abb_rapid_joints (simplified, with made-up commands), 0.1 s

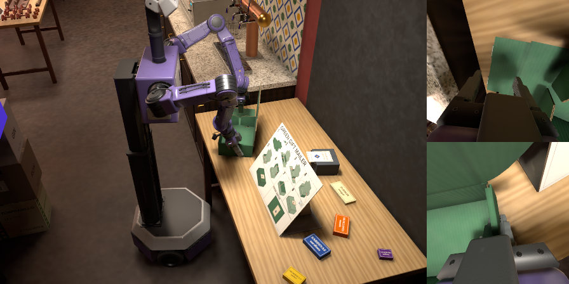R joints 111 7 29 119 -118 -54 155, 426 -118 26, 44 -7 -90, -15 -99 0, 14. L joints 119 22 24 108 -70 -61 79, 458 261 69, 5 35 -94, -14 -92 -35, 72. Torso joints 809. Base. Camera 302 -1591 1279, -1 78 -62, 100 -1 -3
T_ROB_R: MoveAbsJ [111.1,7.5,29.2,119.3,-118.4,-54.3,154.9], v10, fine, tool0;
T_ROB_R: g_MoveTo 13.9;
T_ROB_L: MoveAbsJ [119.1,22.1,24.5,108.3,-69.5,-60.7,78.8], v10, fine, tool0;
T_ROB_L: g_MoveTo 72.1;
Set_torso [808.9];
Set_base [0.0,0.0,0.0];

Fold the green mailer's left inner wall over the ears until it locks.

T_ROB_R: MoveAbsJ [110.1,7.3,28.9,118.6,-119.5,-54.6,155.5], v40, fine, tool0;
T_ROB_R: g_MoveTo 12.0;
T_ROB_L: MoveAbsJ [119.7,39.3,23.6,106.2,-68.9,-55.6,59.0], v800, fine, tool0;
T_ROB_L: g_MoveTo 32.1;
Set_base [0.1,0.0,0.0];
